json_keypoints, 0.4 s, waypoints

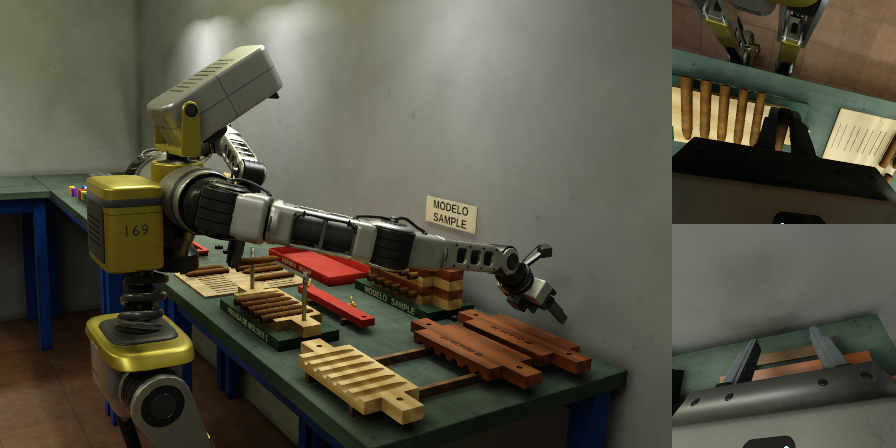R 744 -370 938, 76 0 -65, 0 -100 0, 70. L 213 116 999, -19 1 -98, 0 100 1, 17. Base. Camera -404 -1316 1400, 52 83 -19, 85 -53 3
{"right": {"points": [652.7, -369.9, 1015.9, 743.7, -324.7, 937.9, 744.0, -414.4, 937.9]}, "left": {"points": [235.9, 114.0, 1117.1, 212.7, 134.2, 999.6, 212.7, 96.9, 999.1]}, "base": [0.0, 0.0, 0.000]}

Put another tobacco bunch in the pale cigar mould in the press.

{"right": {"points": [652.6, -369.7, 1015.7, 743.6, -324.4, 937.7, 743.9, -414.2, 937.7]}, "left": {"points": [232.7, 106.5, 1042.6, 209.9, 124.3, 924.8, 210.0, 89.0, 924.8]}}
